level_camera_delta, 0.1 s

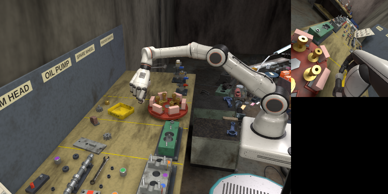R -47 653 1213, -14 99 5, -28 1 -96, 9, tips 24 45 154, 25 88 156, 9 64 89, -14 60 80, -31 60 72. Camera 737, -2 46 89, 100 4 0

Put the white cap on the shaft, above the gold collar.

R524473527499519501491t501512496i502488495m500500500r499502499l501499501
